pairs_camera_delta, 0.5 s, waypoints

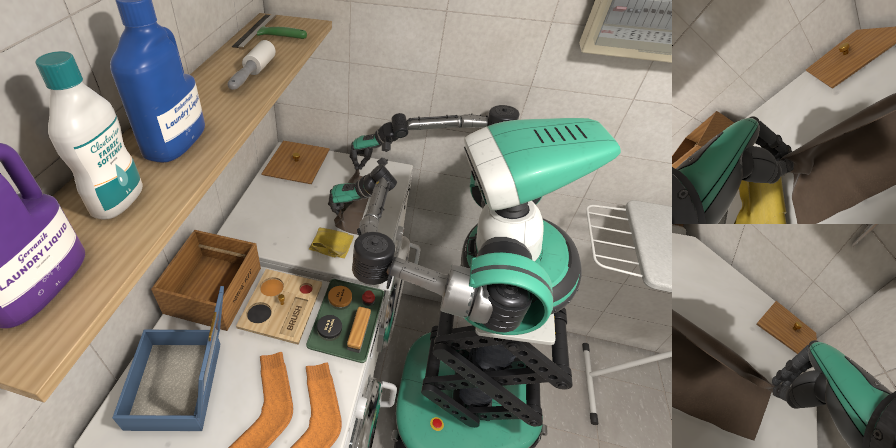R 79 -212 1626, -14 69 71, -95 -31 10, 0, tips 16 38 126, 24 49 125, 6 48 126, -10 43 56, -22 42 51. L 11 -47 1451, -16 65 74, 95 31 -7, 0, tips 14 -40 125, 24 -50 125, 5 -47 126, -10 -43 56, -22 -42 51. Base. Camera 1043, 0 -71 -70

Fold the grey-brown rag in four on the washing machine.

R: position x=+41 y=+30 z=+11 rotation rx=+5.5 ry=-12.8 rz=+13.2 thumb thumb_x=+1 thumb_y=+17 thumb_z=-6 index index_x=-2 index_y=-6 index_z=-2 middle middle_x=-1 middle_y=-8 middle_z=-4 ring ring_x=+0 ring_y=+0 ring_z=+0 little little_x=+0 little_y=+0 little_z=+0 | L: position x=+49 y=+36 z=+6 rotation rx=+6.4 ry=-15.4 rz=+15.8 thumb thumb_x=+2 thumb_y=-18 thumb_z=-7 index index_x=-3 index_y=+9 index_z=-4 middle middle_x=-1 middle_y=+7 middle_z=-4 ring ring_x=+0 ring_y=+1 ring_z=+0 little little_x=+1 little_y=+1 little_z=+1 | base forward=+0 left=+0 turn_left=+0.0
